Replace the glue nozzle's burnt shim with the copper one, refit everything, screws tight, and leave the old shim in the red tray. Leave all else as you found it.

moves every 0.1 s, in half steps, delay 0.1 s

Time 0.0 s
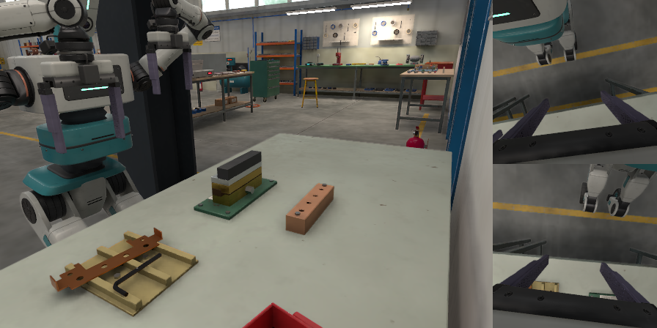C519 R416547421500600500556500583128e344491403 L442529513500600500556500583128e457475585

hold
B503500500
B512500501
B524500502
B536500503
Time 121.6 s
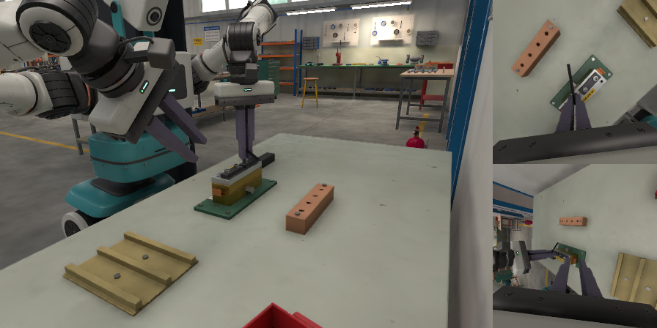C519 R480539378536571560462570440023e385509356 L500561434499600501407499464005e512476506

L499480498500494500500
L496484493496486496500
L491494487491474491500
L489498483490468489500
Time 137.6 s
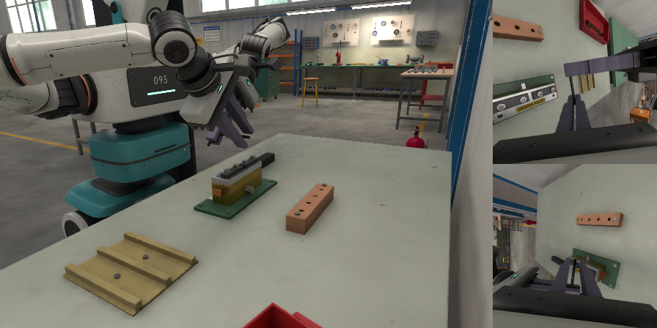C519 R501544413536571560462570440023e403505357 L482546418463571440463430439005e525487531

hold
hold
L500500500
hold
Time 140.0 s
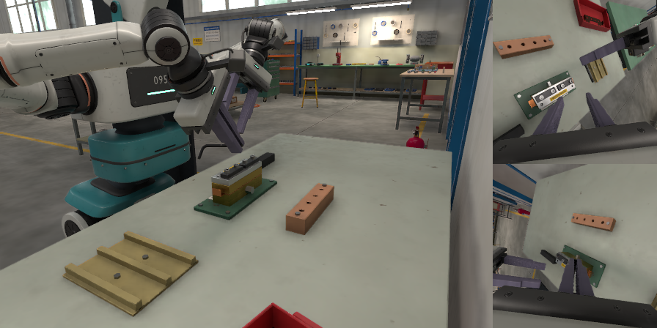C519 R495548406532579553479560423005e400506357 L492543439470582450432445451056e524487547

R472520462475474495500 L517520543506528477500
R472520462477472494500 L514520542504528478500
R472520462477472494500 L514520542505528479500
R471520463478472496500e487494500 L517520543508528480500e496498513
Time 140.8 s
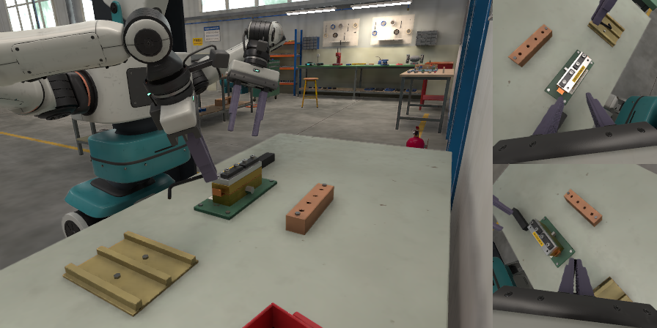C519 R482557389520592534522529407005e395506356 L499552458481593469404476485056e523488553

R472518462479470499500 L515520544510530484500
R471518463479468499500 L517520543510530484500
R471520463480468501500 L517518543510530484500
R472520462481468503500 L517518543511532486500
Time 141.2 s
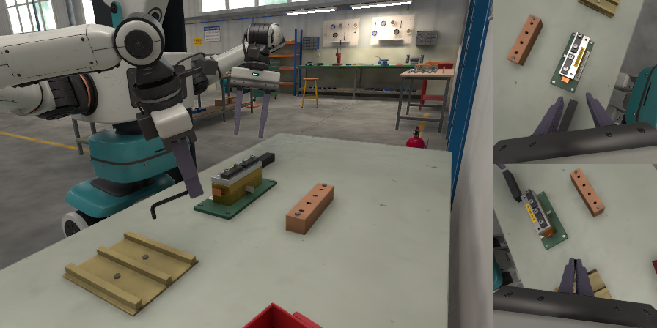C519 R476561380515596523544514411005e392507356 L502556467488597479401489507056e523490556

R472518462482468504500 L517518543512532487500e498500510
R471518461482468504500 L515518544512530487500
R471520461482468504500 L515520544512530487500
R471522463483468506500 L517526543513532489500
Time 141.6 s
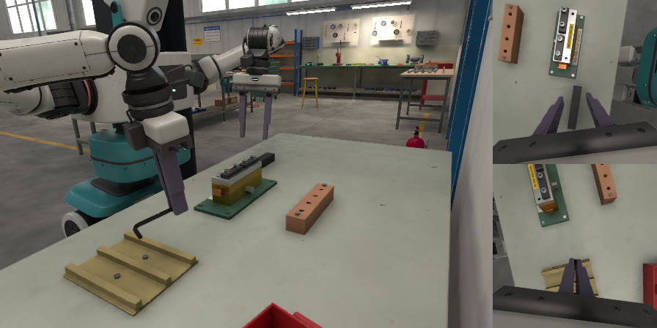C519 R470565372508599512565504424005e390508356 L506560477494599490405497530056e523491559

R471530463483468506500 L516540541513530489500
R473546464484470508500 L513556536511526490500
R479554472489476505500e493508499 L510560524508518494500
R490552485495486503500 L506552513504508498500
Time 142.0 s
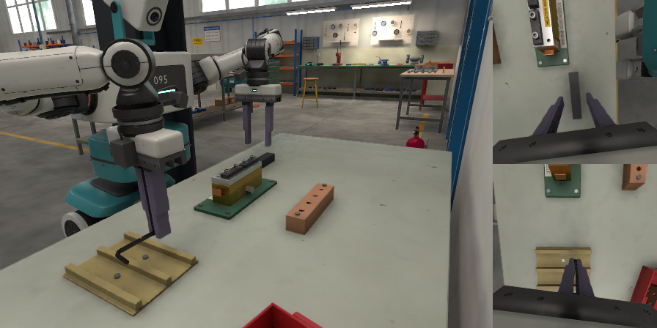C519 R464574364501600501581500441005e388510356 L509571486500600499413500550056e524496560

R497540495 L502534504
R500528500 L500514500
R500516500 L499502498500500500500
hold
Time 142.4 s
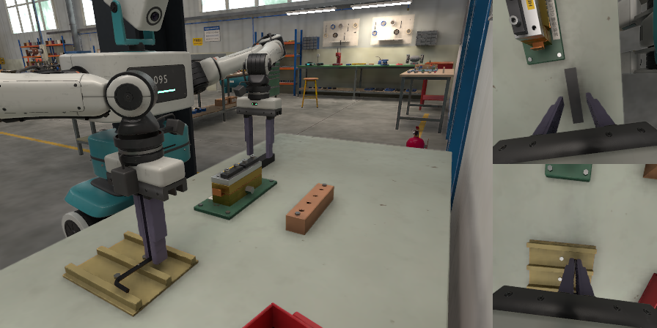C519 R463582362500600500583500444005e388512355 L510577487500600500414500551056e525497559

hold
R500500500
hold
L500508500
L500520500e500498496
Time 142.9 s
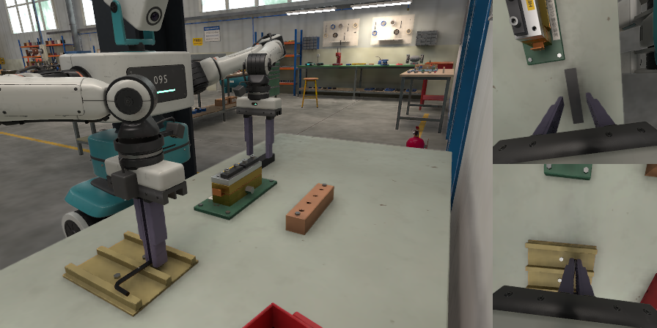C519 R463582362501600500583499444005e388512355 L510577486500600500414500551056e525498559

L500530500e503504492
L499530498
L500522500
L500510500
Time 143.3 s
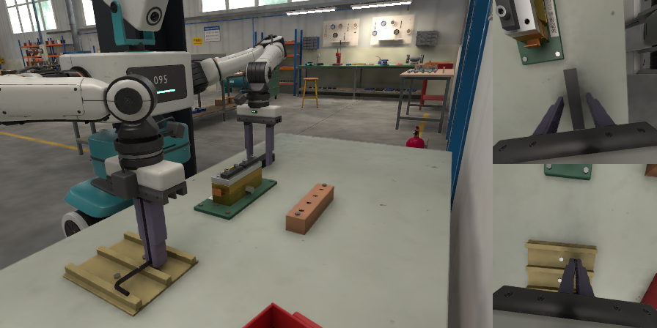C519 R463582362501600500583499444005e388512355 L510583486500600500414500551056e526499558

hold
hold
R500500500500500500514 L500500500500500500468
hold
hold
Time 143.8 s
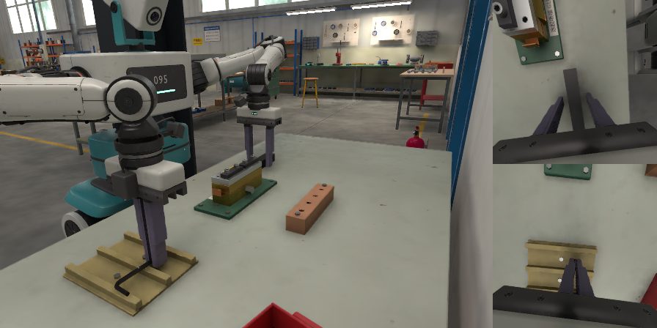C519 R463582362501600500583499444005e388512355 L510583486500600500414500551043e526499558

hold
hold
hold
R500496500 L500494500500500500493
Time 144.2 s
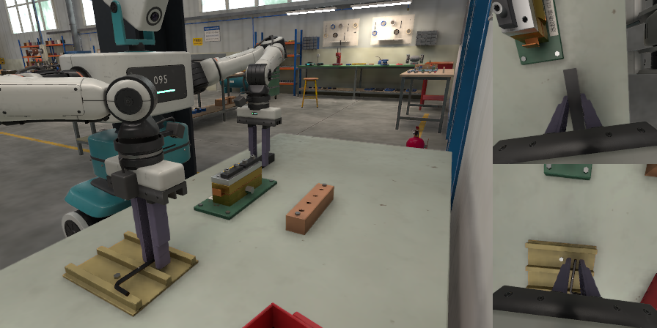C519 R463582362501600500583499444019e388512355 L510583486500600500414500551029e526499558

R500478500 L500470500500500500504
R500454500 L500442500
R500432500 L499416498
R500418500 L498404492
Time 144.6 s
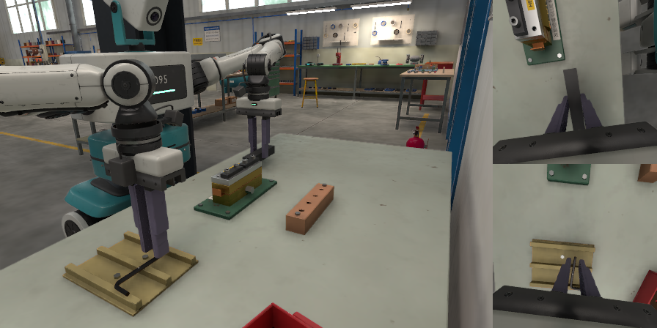C519 R463573362501600500583499444019e387510356 L509572486500600499414500551029e524495560

R500414500 L494410470e489452470
R500418500 L487428442e494446438
R500434500 L481456418
R500452500 L477484404
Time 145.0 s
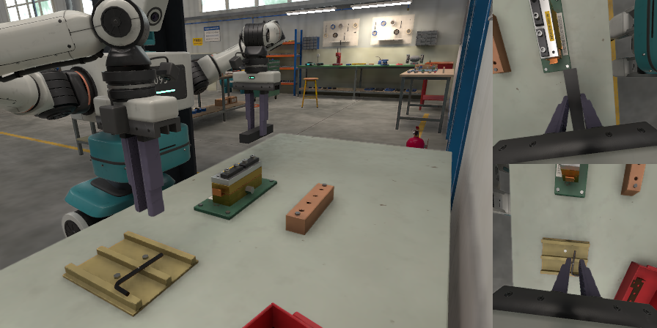C519 R463555362501600500583499444019e389504357 L507556474500600500414500551029e523485547

R500474500 L475498396
L475500396
L475500396e484488396
L476500398e477492400
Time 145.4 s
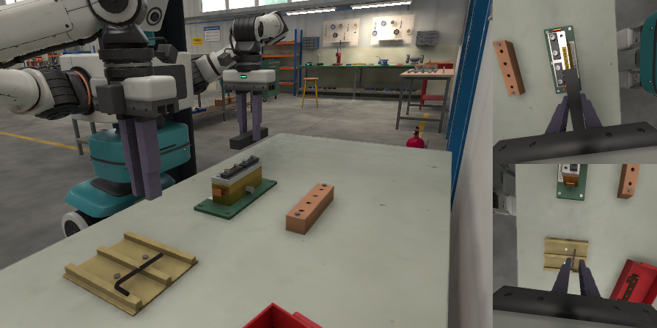C519 R463552362501600500583499444019e390503357 L501555452500600501414499551029e522482523

L478500402497502499500e474500408
Re499494503 L480502411e475506419
L488514439e483510444
L495524467
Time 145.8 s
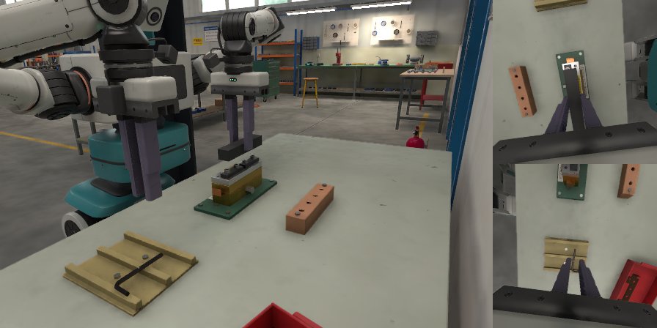C519 R463552362501600500583499444019e390502357 L497557433500600501415500552029e516483505

L500518487
L501506497500500500500
hold
hold
L503502501
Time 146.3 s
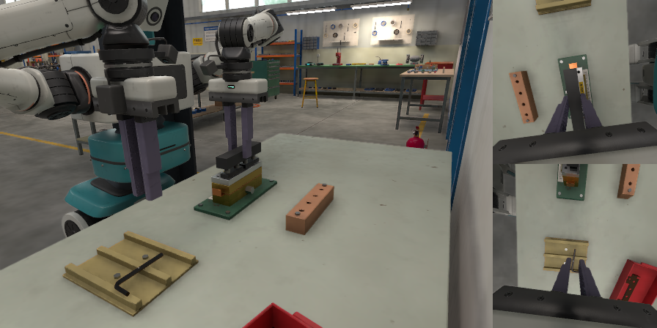C519 R463552362501600500583499444019e390502357 L497559431500600500415500552029e516484503

L504506503
L501510502
L500510500
L500510500
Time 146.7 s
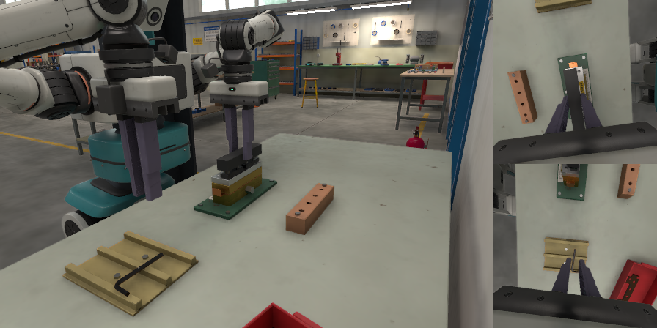C519 R463552362501600500583499444019e389502357 L497561432500600500415500552029e517485504

L500510500
L500512500
L500512500
L500510500
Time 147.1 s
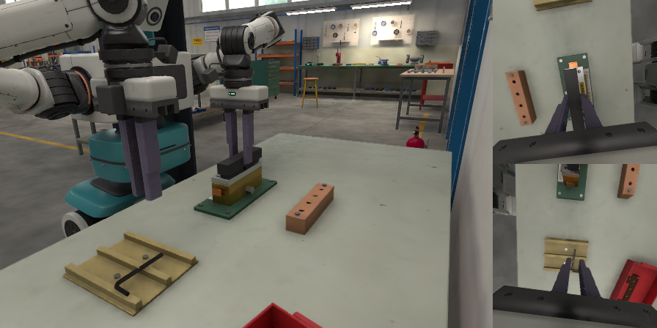C519 R463552362501600500583499444019e389502357 L497563432500600500415500552029e517486503

L500510500
L500508500
L500504500
hold
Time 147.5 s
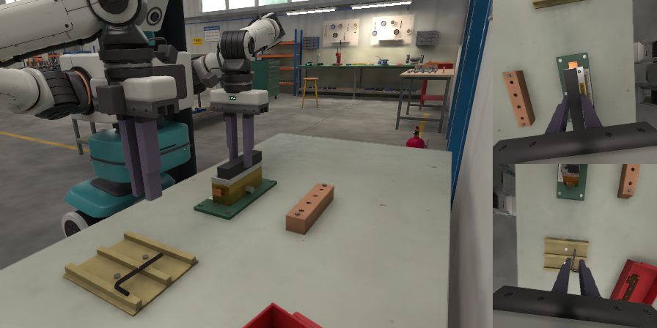C519 R463552362501600500583499444019e389502357 L497565432500600500415500552029e517487503

hold
L500500500500500500528
hold
hold
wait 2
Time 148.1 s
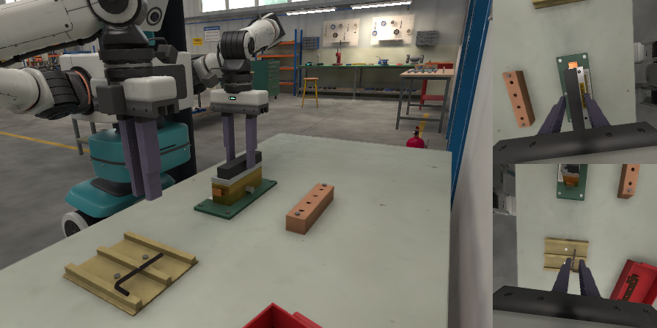C519 R463552362501600500583499444019e389502357 L497565432500600500415500552057e517487503

hold
L500488500
L500468500
L504448503
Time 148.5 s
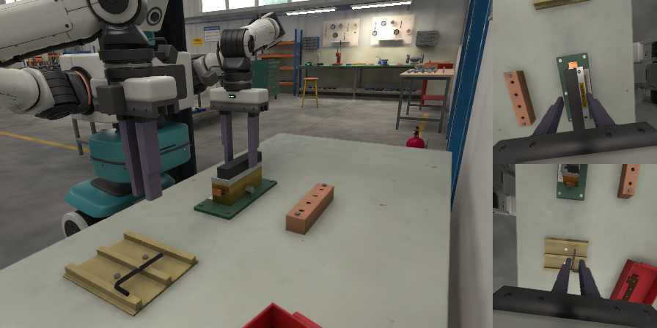C519 R463552362501600500583499444019e389502357 L497562432500600500415500552057e517485504

L505432511
L513426521
L518430531
L521444534
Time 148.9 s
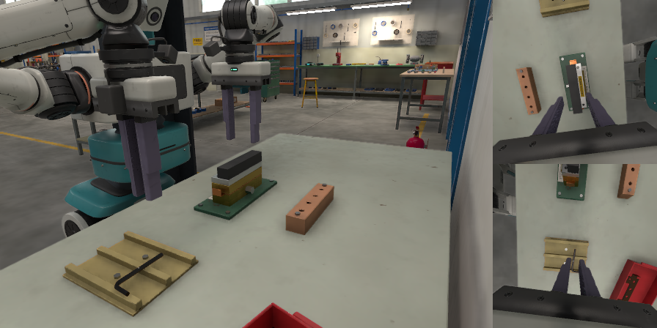C519 R463552362501600500583499444019e389502357 L500546436500600500415500552057e516480509

L517458530e497480530
L512474519
L504488507
hold
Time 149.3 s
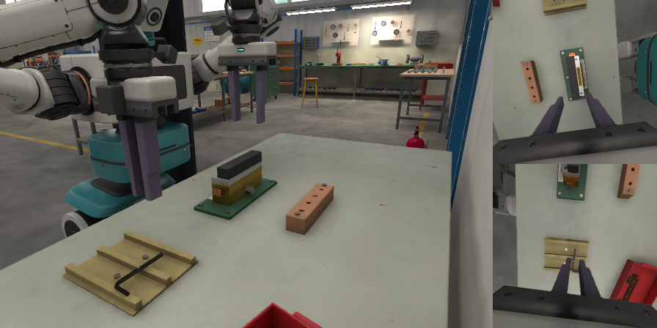C519 R463552362501600500583499444019e389502357 L502540440500600500415500552057e516477514

hold
hold
hold
hold
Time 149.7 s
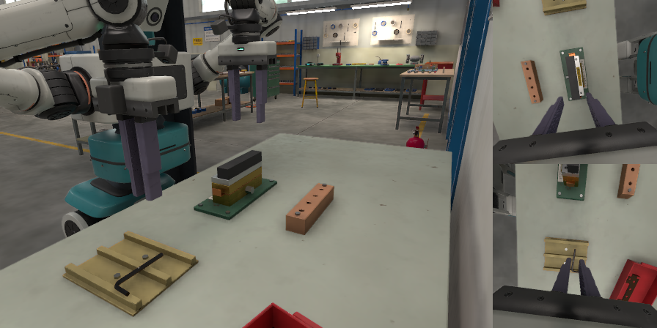C519 R463552362501600500583499444019e390502357 L502540440500600500415500552057e516477514

hold
hold
hold
hold
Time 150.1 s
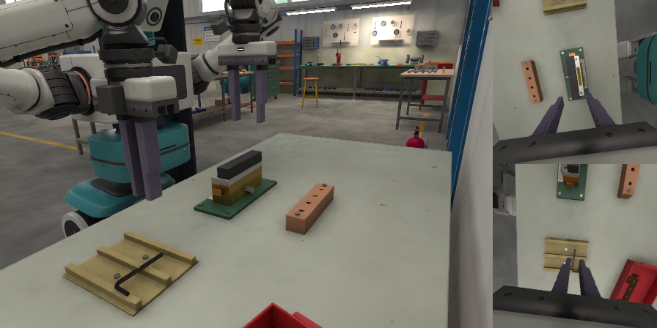C519 R463552362501600500583499444019e390502357 L502540440500600500415500552057e516477514

done
